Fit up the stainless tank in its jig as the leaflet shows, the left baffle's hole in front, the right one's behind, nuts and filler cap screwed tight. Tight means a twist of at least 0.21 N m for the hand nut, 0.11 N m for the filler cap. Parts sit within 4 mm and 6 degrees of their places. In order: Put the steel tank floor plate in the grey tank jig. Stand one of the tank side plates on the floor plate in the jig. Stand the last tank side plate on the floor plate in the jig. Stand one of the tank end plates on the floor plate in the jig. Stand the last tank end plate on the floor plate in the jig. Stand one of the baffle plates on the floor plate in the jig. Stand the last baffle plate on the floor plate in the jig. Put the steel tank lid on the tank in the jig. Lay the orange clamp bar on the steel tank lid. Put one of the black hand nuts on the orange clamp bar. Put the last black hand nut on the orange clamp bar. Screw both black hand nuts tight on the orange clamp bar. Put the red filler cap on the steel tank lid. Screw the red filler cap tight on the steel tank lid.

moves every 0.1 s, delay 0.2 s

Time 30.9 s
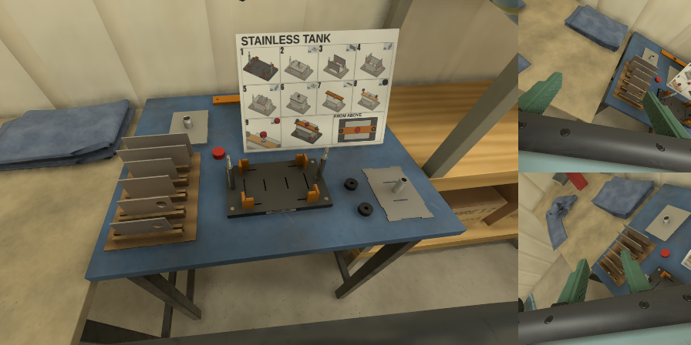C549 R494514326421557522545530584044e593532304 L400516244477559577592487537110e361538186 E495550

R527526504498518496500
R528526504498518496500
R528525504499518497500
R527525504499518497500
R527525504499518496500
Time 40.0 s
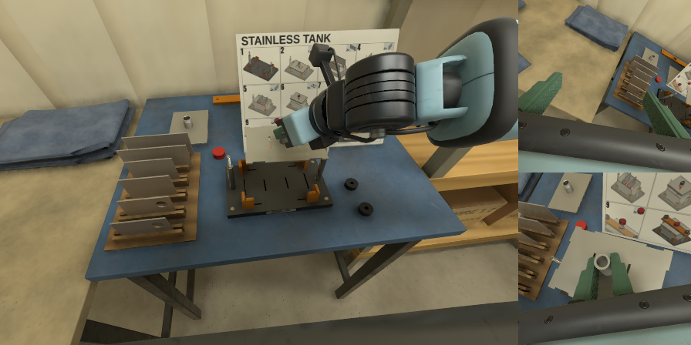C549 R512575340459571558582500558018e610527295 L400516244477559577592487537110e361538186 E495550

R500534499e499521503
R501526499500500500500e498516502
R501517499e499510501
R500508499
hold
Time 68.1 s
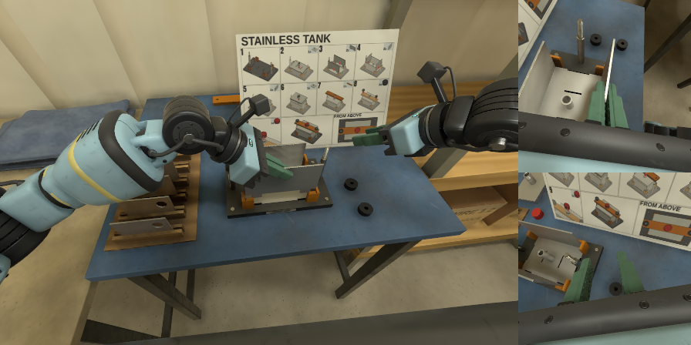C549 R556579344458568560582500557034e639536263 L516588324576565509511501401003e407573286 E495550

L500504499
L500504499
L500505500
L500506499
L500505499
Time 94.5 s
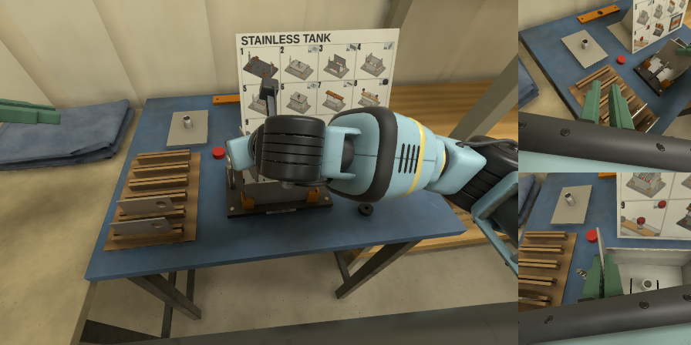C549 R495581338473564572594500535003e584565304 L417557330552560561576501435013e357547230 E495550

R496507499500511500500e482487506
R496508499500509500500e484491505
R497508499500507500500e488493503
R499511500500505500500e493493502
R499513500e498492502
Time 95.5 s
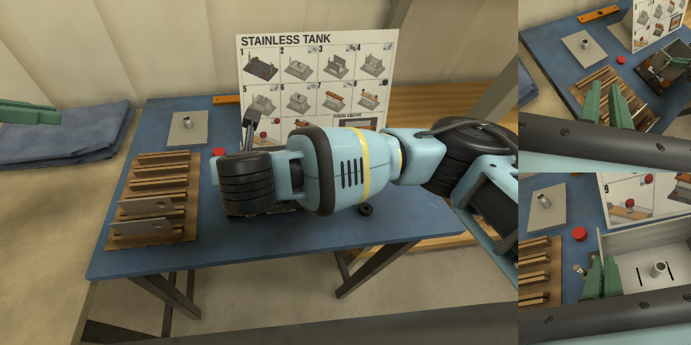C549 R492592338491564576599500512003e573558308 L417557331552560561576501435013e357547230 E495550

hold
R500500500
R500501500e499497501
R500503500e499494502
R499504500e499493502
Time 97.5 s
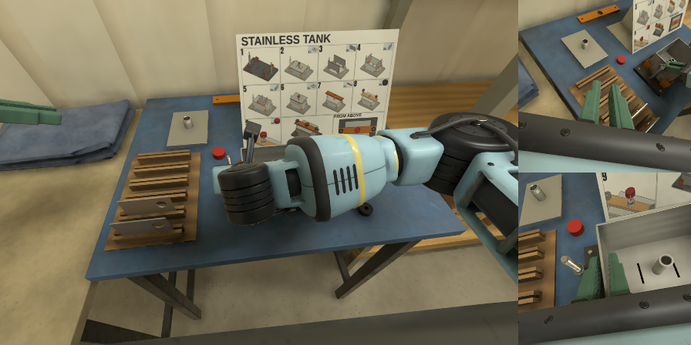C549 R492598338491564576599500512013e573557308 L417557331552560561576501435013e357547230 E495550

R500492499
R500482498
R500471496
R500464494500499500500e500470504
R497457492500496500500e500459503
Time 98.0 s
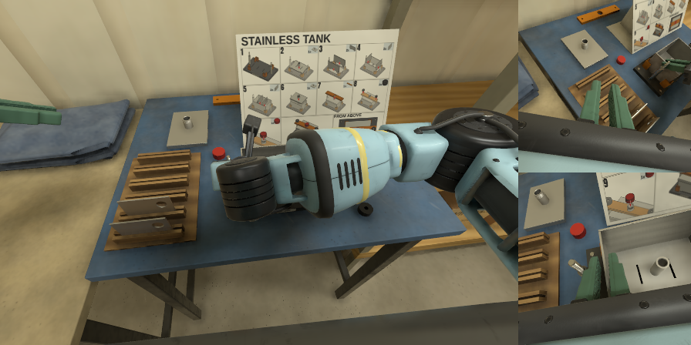C549 R492593337491564576599500512013e573555308 L417557331552560561576501435013e357547230 E495550

R493454490499493499511e500463501
R486463490499488498500
R481478490499483498500
R479492492498482498500
R479502494498482498500
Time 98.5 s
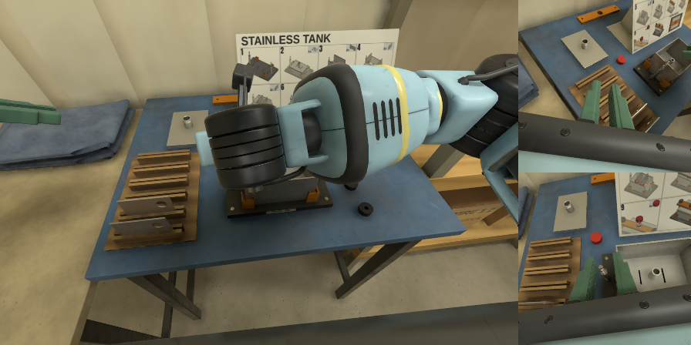C549 R487572332481565574597499526024e573539309 L417557331552560561576501435013e357547230 E495550

R478506494499481499500
R478507493499481499500
R479507493498481498500
R479507493498481498500e501501500
R479507493499481499500e500501500
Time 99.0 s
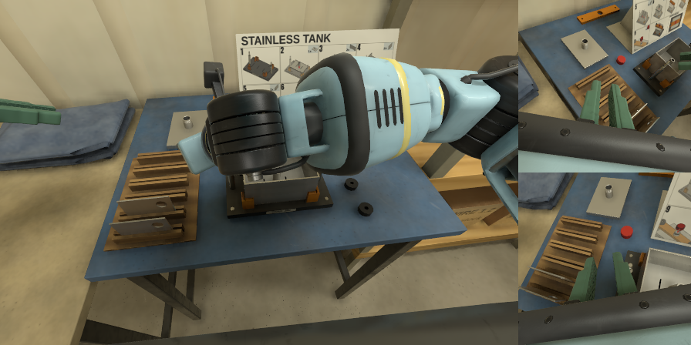C549 R476573329459568561582497558024e574539309 L417557331552560561576501435013e357547230 E495550

R480507492499481499500e499502500
R480508492498481498500
R480507492498481498500
R480508492498481499500
R480507492498481499500
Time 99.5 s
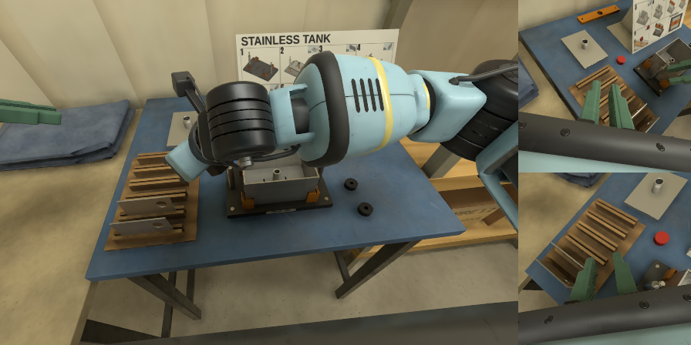C549 R464577325443571542556496583024e572540309 L417557331552560561576501435013e357547230 E495550

R480507492499481498500
R481507492499481498500
R481507492498481498500
R481507492498481498500
R482507492499481499500
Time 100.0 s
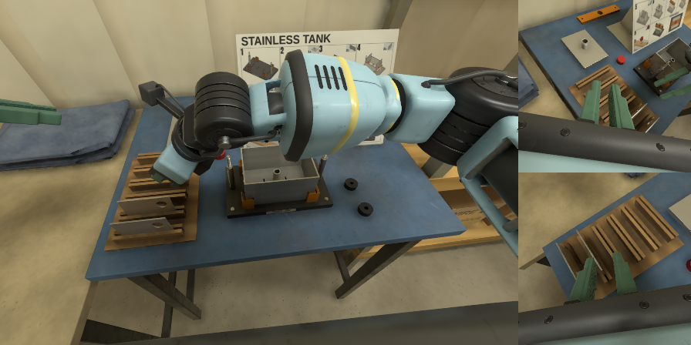C549 R454581321435574518524498597024e567542310 L417557331552560561576501435013e357547230 E495550

R484507492499483499500
R485508493499485499500
R486511494499488499500
R489512497500493499500
R492512498
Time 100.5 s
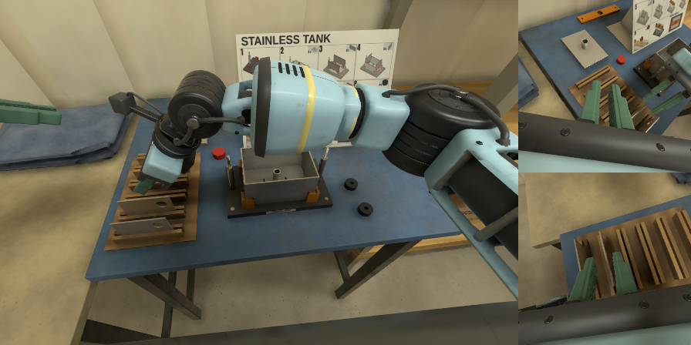C549 R445585317435576495492500600024e557547309 L417557331552560561576501435013e357547230 E495550

R496508499
R499503500500500500500
hold
hold
R498505500
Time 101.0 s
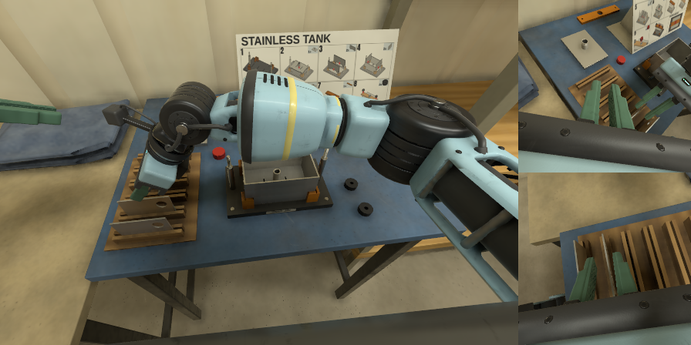C549 R442589316436576492488500599024e553550308 L417557331552560561576501435013e357547230 E495550

R495511500
R493516499
R492517499
R492517499
R493517499
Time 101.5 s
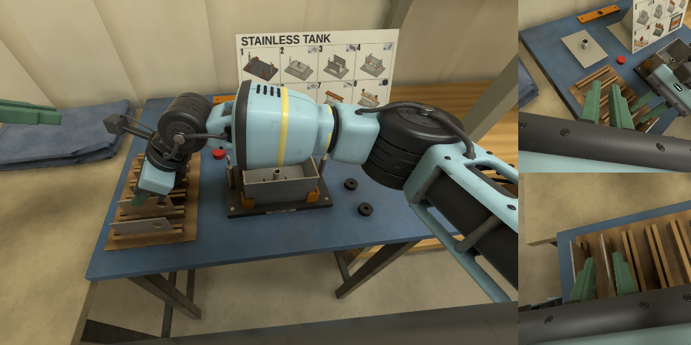C549 R439594316436576492488500599024e551552308 L417557331552560561576501435013e357547230 E495550

R494514499
R495510500
R497506500
hold
hold
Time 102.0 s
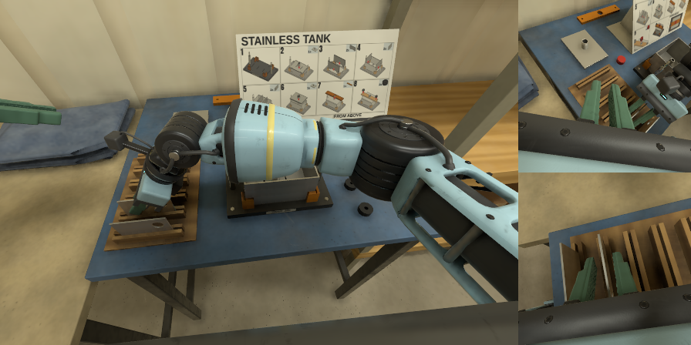C549 R436602315436576492488500599024e547557307 L417557331552560561576501435013e357547230 E495550

R500499500500499500476
hold
R500500500500500500500
hold
hold
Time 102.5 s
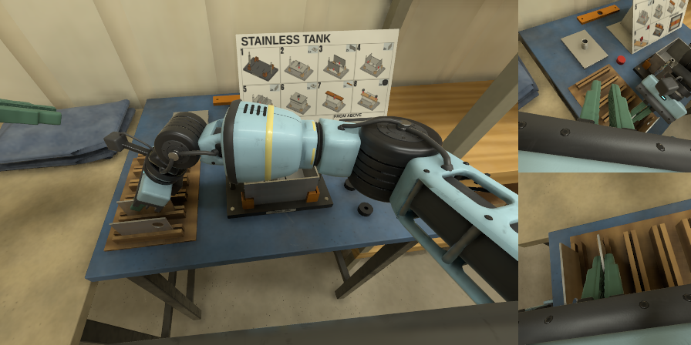C549 R436602315436576492487500599003e547557306 L417557331552560561576501435013e357547230 E495550

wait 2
R500492501
R501483501e502487503
R504473502500502500500
R509471504501505500500
R518473509501511500500
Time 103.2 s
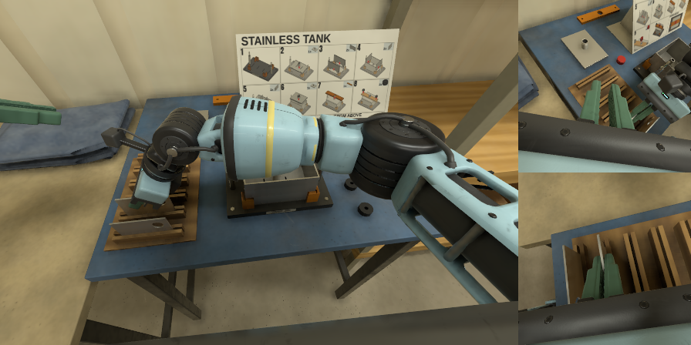C549 R436598315436576492488501599003e547555307 L417557331552560561576501435013e357547230 E495550

R528478512500515500500
R533480514500518501500
R533481514500518500500
R533481514499518500500
R533480515499519500500
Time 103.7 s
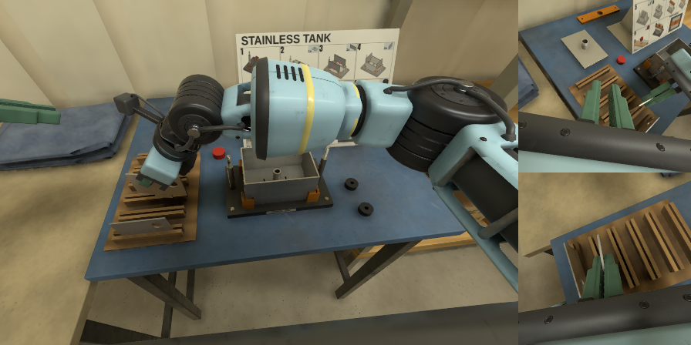C549 R447585320435576507510500600003e559544309 L417557330552560561576501435013e357547230 E495550

R534481515500519500500
R534481514500518500500
R535481514500518499500e525481495
R534481514500519499500
R534481514500519500500
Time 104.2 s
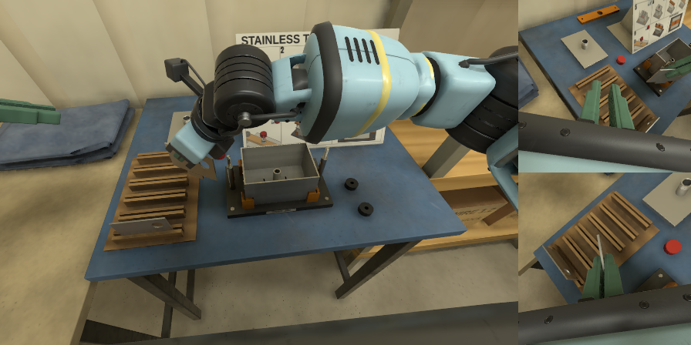C549 R466575328441576528543501590003e575536309 L417557330552560561576501435013e357547230 E495550

R535482514500518500500
R535480514500518500500
R535481513500519500500
R535487513500519499500e516488493
R534496513500518499500e515493494
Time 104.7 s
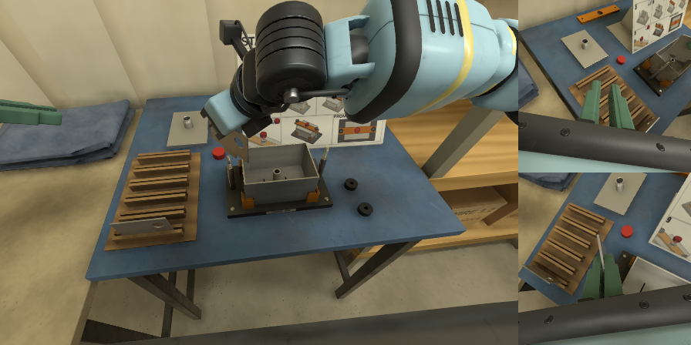C549 R485565336454576546572501570003e586528306 L417557331552560561576501435013e357547230 E495550

R529514511500515500500e514504496
R522531508500511500500e509514499
R512535505500506500500e504517501
R505535501e500518502
R501525500500501500500e499514502
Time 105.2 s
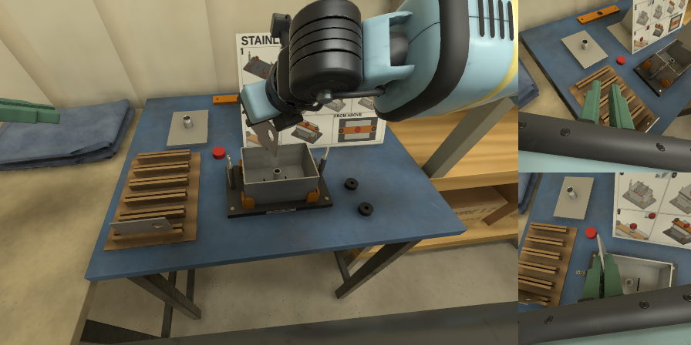C549 R501567342470576558589500546003e594528303 L417556331552560561576501435013e357547230 E495550

R500517499e499508501
R500509499
hold
hold
hold
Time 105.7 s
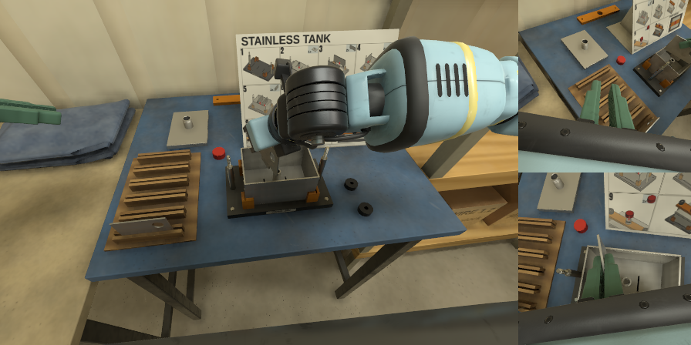C549 R502580342472576558590500543003e595534304 L417557331552560561576501435013e357547230 E495550

R500504499
R500508499
R500510499500501500500
R500508500500503500500
R501507500500506500500
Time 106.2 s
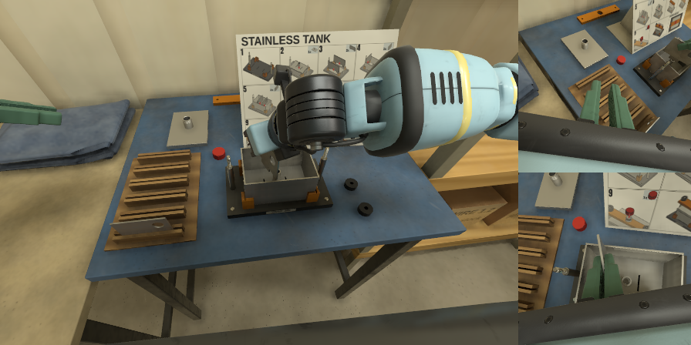C549 R503583342472576558590500543003e595536304 L417557331552560561576501435013e357547230 E495550

R501507501500509500500
R501507501500510500500
R502507500500511500500
R502507500500512500500
R502508500500512500500
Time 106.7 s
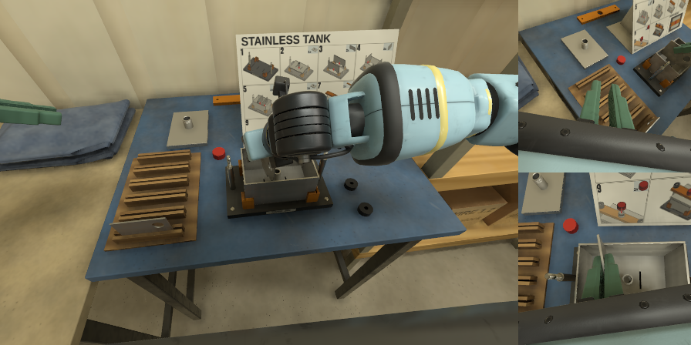C549 R503587342480576561595501530003e591538305 L417557331552560561576501435013e357547230 E495550

R502508500500510500500
R502508500500507500500e491501502
R501511500500504500500
R500513500500502500500
R500514500
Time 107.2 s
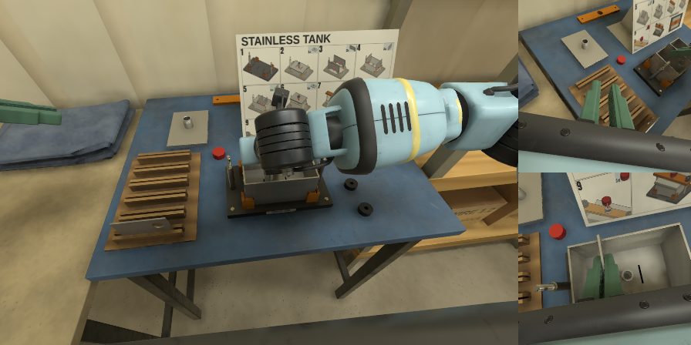C549 R504592342491576564599501513003e586541307 L417557331552560561576501435013e357547230 E495550

R500512500
R500507500
hold
hold
hold
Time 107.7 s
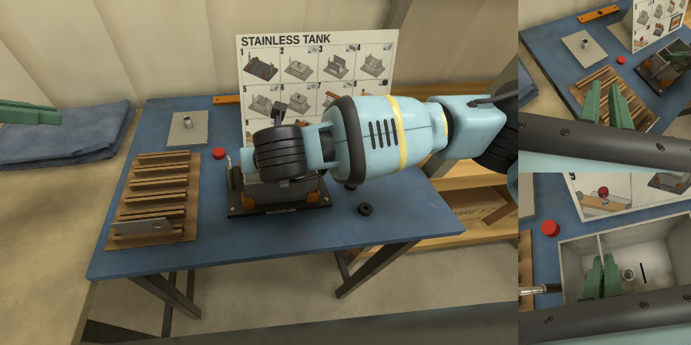C549 R504597342492577564599501512003e584544307 L417557331552560561576501435013e357547230 E495550

R500501499
R500503499
R500504499
R500504500
R500504500
R500504500
R500504500
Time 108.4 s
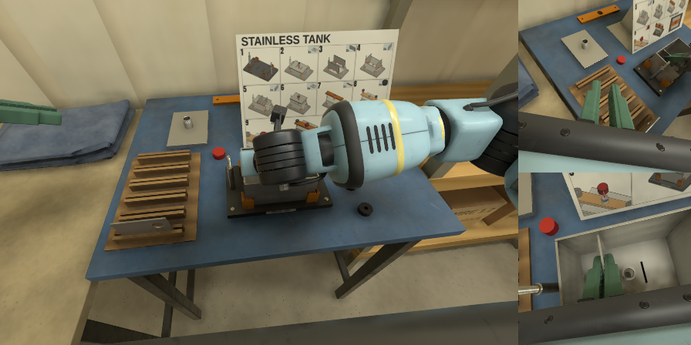C549 R504599342492577564599501511003e584545307 L417557331552560561576501435013e357547230 E495550

R500504500
R500504499
R500504499
R500504499
hold
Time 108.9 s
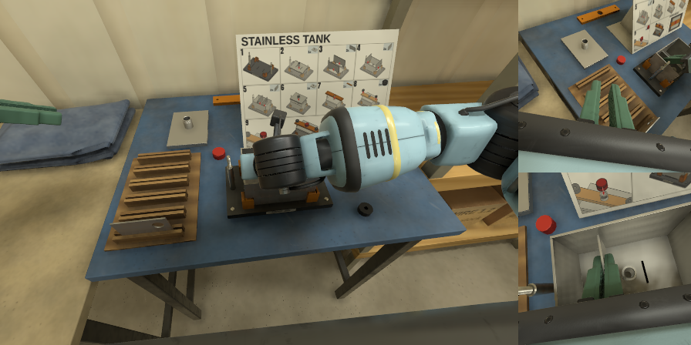C549 R504602342492576564599501511003e584547307 L417557331552560561576501435013e357547230 E495550

hold
R500500500
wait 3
R500500500500500500514
R500500500500500500510
hold
hold
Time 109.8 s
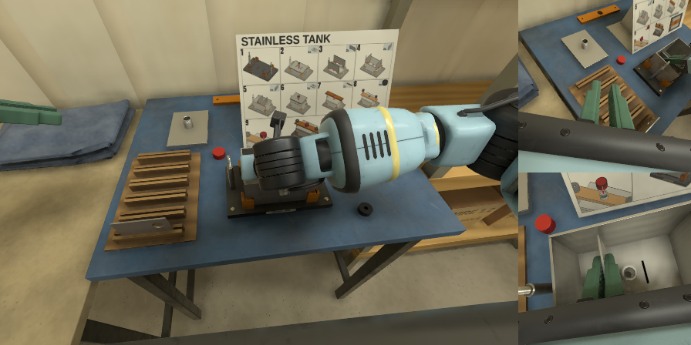C549 R504602342492576564599501511011e584547307 L417557331552560561576501435013e357547230 E495550

hold
hold
R500493498 L503504497500503500511
R501485496 L507508493500506501500
R502477494 L511512488499509503500
R504471494500499500500 L514516484498512504500
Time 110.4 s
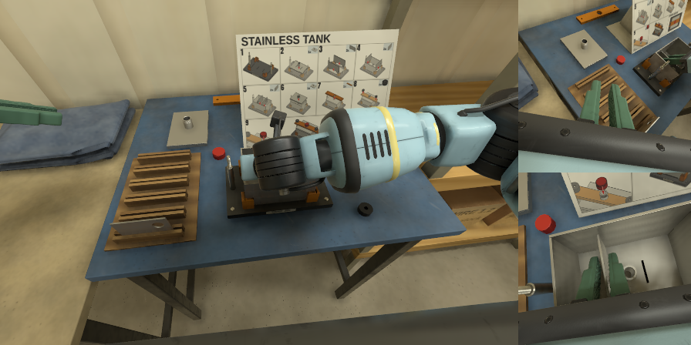C549 R504601342492576564599501512013e584547307 L417558330553560560575501434018e357547230 E495550

R514467495501496500500 L517519481497514504500
R526468497501493500500e536480488 L519521479497516505500
R537476501502491501500e550485480 L521523478497518505500
R544484504503488501500e559493471 L521524477497518505500
R547489505503487501500e560499464 L520524477497518505500
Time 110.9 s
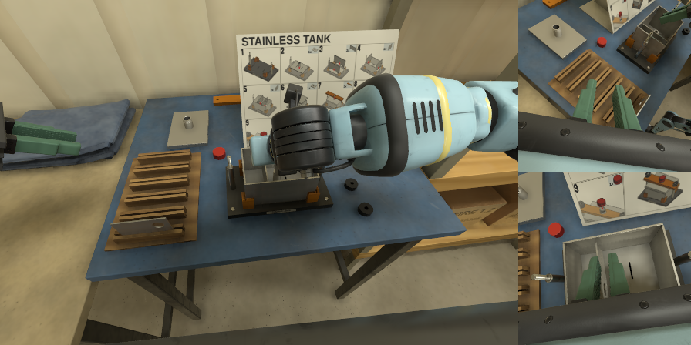C549 R510586339488576564599500517013e594538304 L425567321561566545558503418024e357549230 E495550

R547490505503487501500e556501459 L520523477497518505500
R547490505503487501500e553501454 L519523477497517505500
R546488505503488502500e546502452 L518521479497516505500
R544489505502488502500e538501453 L516521482497514504500
R541492505502489501500 L514520487498510503500
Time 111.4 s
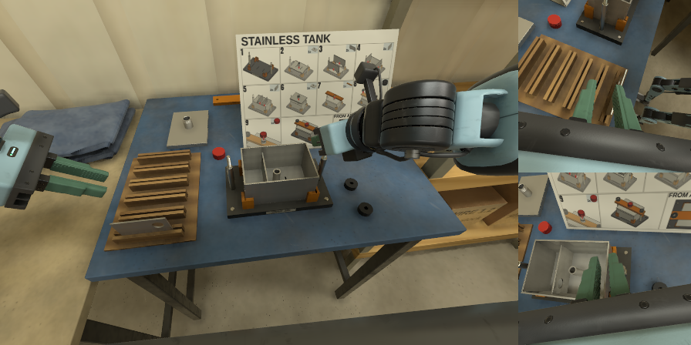C549 R535579341472571564592501540013e624537284 L436579309565573520527502404024e358553234 E495550

R533498504503491500500 L510518493499506502500
R525507502502493500500 L507516497
R514511501 L503508500
R505513501500498500500
R500508500
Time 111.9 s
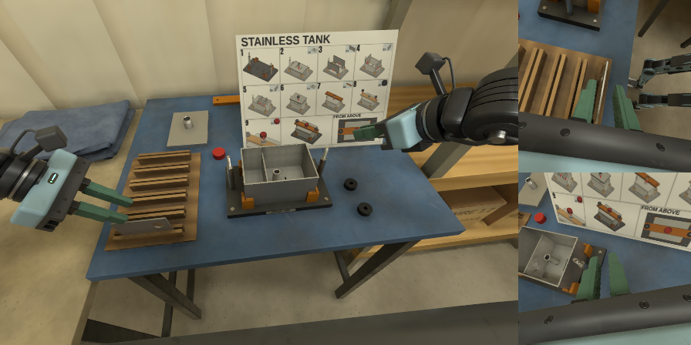C549 R555577343459568561583500556013e639539264 L442590303564577507511500401024e360557238 E495550

R500503500
hold
hold
L503505501
L506511501
L508516501
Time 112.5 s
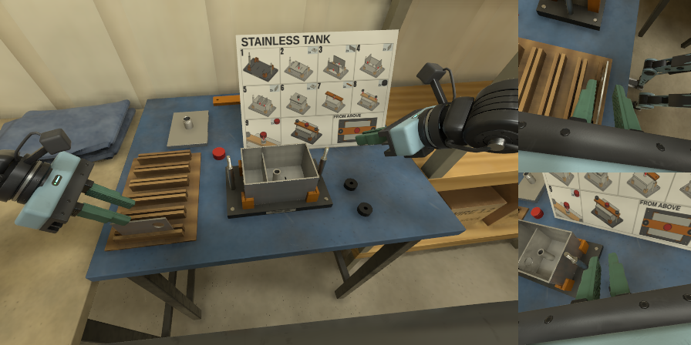C549 R556580344458568560582500557013e640540263 L443590303563577507511500401024e360558239 E495550

L508517501
L508517501
L507516501
L506514501
L505511501
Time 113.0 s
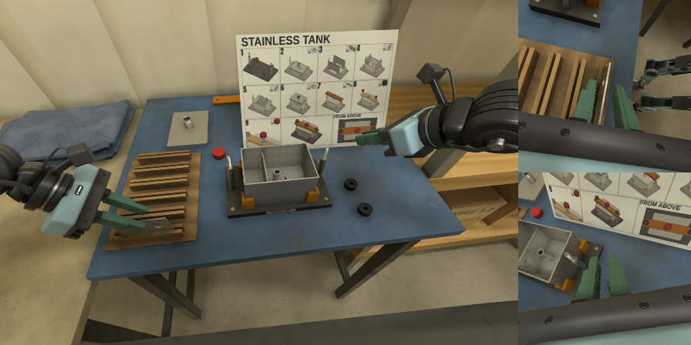C549 R556580344458568560582500557013e639540263 L447598304564577507511500401024e362562241 E495550

hold
L500502500
hold
L500500500500500500476
hold
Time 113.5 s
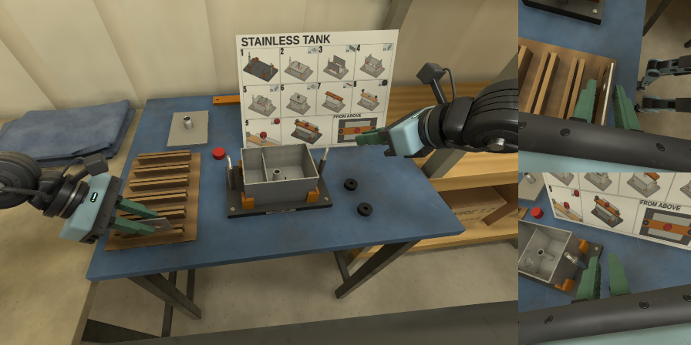C549 R556580344458568560582500557013e639540263 L449603304564577507511500401024e363564242 E495550

hold
hold
hold
hold
L500492500
L500482500
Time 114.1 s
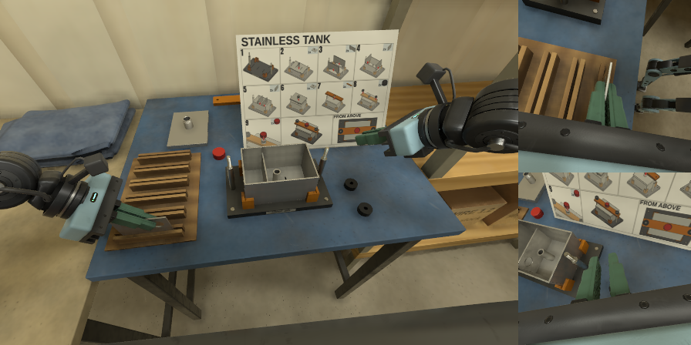C549 R556580344458568560582500557013e639540263 L449603304564577507511501401003e363564242 E495550

L502472501
L506467503500498500500
L518469509500492500500
L529476516500486500500e511498527
L536482520500482500500
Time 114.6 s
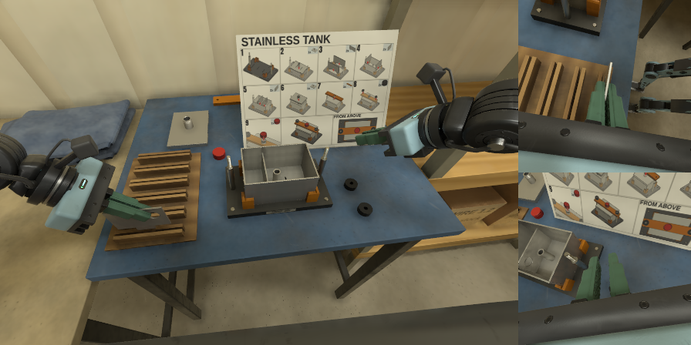C549 R556580344458568560582500557013e640540263 L450592305563577508512500401003e363561244 E495550

L538484522500481500500
L538485521500481500500
L538486521500481500500
L538486521501481499500
L537487521500481499500
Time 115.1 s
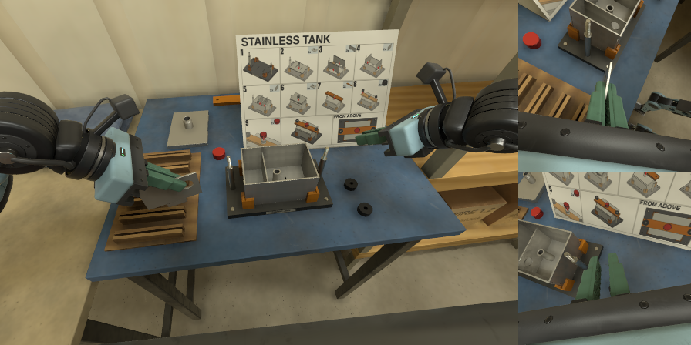C549 R556580344458568560582500557013e639540263 L468582315557577527542501409003e373562262 E495550

L537487520500481500500
L537486520500481500500
L537486520500482500500
L536486520500482500500
L536486520500481500500
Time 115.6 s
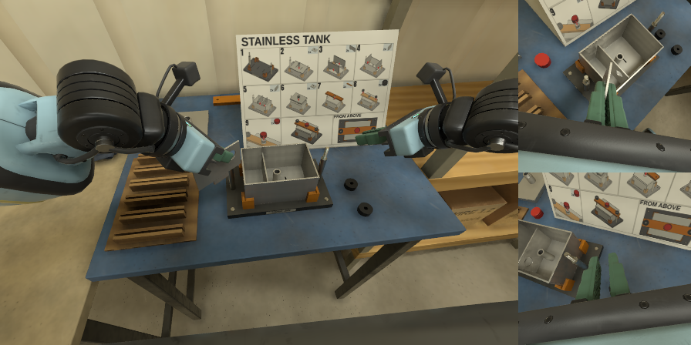C549 R556580344458568560582500557013e639540263 L488575326545577546571501430003e394560283 E495550

L536487520500481500500
L536487519500481500500
L535490518501482500500
L532501516501484500500
L526515514500486500500
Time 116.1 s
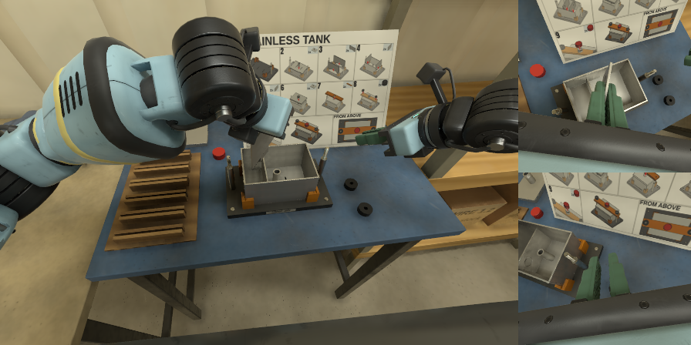C549 R556580344458568560582500557013e639540263 L508567337526576559591501458003e422553296 E495550

L516525509500491500500
L507529504500496500500
L501526501
L500518500
L500509500
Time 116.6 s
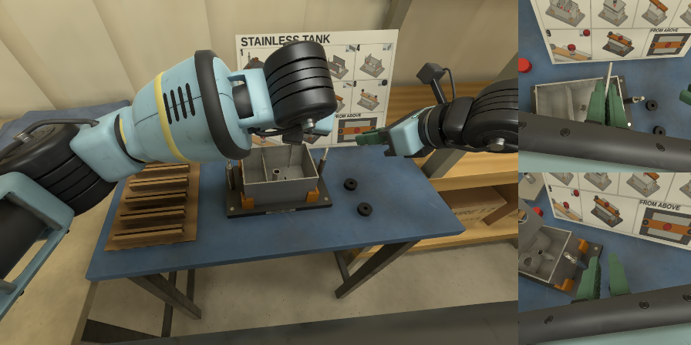C549 R556580344458568560582500557013e639540263 L520575343513576564598501479003e439554298 E495550

hold
hold
hold
L499504500
L499509500
L499510500500499500500
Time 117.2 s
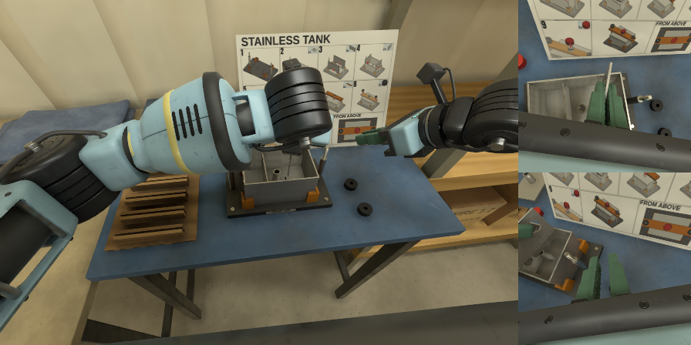C549 R556580344458568560582500557013e639540263 L520580343513576564598501478003e438557297 E495550

L499509500500498500500
L499508500500495500500
L499507500500492500500
L499507500500489500500e509499500
L499507500500488500500e509495501
